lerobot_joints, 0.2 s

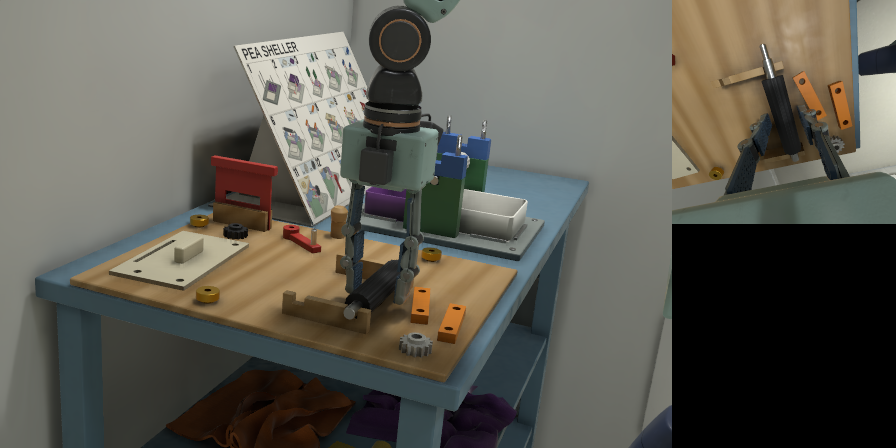R joints -18 28 2 122 -2 31 111, 412 137 905, 0 0 -100, -100 0 0, 48. Torso joints 390. Base. Camera 116 995 1262, 36 -88 -31, -91 -40 6
{"j1.pos": -18.1, "j2.pos": 27.7, "j3.pos": 1.9, "j4.pos": 121.5, "j5.pos": -1.7, "j6.pos": 30.9, "j7.pos": 111.0, "grip.pos": 35, "t1.pos": 389.9, "forward.pos": 0.0, "left.pos": 0.0, "turn_left.pos": 0.0}

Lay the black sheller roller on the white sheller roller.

{"j1.pos": -18.1, "j2.pos": 27.7, "j3.pos": 1.9, "j4.pos": 121.5, "j5.pos": -1.7, "j6.pos": 30.9, "j7.pos": 111.0, "grip.pos": 6, "t1.pos": 389.9, "forward.pos": -0.1, "left.pos": -0.1, "turn_left.pos": 0.0}
